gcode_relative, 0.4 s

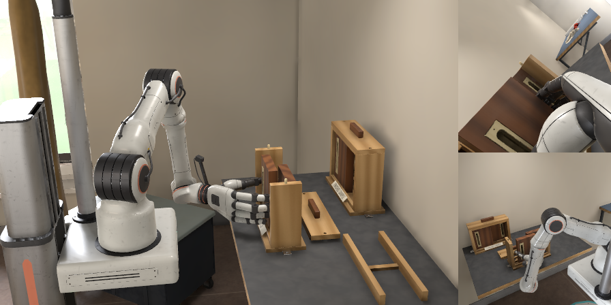R 478 295 116, 100 0 1, 0 -100 6, 136, tips 31 -21 173, 30 141 177, 5 139 177, -19 137 174, -40 153 142. Base. Camera 198 -1357 880, 9 93 -35, 99 -11 -3

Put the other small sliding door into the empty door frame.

G91 G1 X-2.3 Y1.9 Z1.1 A-0.2 B0.0 C1.5 S136.3
M100 (thumb) -1.6 -4.5 -1.7
M100 (index) 0.5 7.5 -0.3
M100 (middle) 0.1 8.7 -0.2
M100 (ring) 0.0 6.7 -0.4
M100 (little) -0.1 5.0 -3.8
